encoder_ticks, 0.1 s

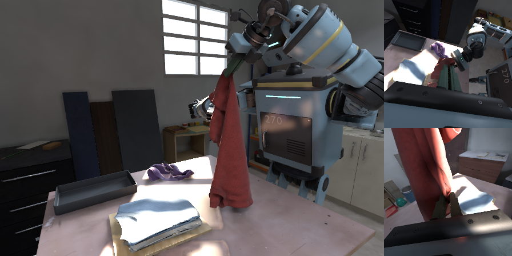R joints 87 36 -75 123 26 -53 52, 511 -4 1168, 74 60 -31, 66 -74 14, 11. L joints 113 24 -58 68 118 -90 -34, 515 58 1362, -1 -74 -67, -100 1 1, 3. Torso joints 499. Base. Camera 976 533 1330, -54 -81 -22, -83 56 -2
3040,2462,1194,3447,2344,1439,2635,11,3334,2324,1389,2827,3388,1025,1664,3,499,0,0,2048

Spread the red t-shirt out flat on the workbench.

3040,2462,1194,3447,2344,1439,2635,11,3334,2324,1389,2827,3388,1025,1664,3,499,0,0,2048
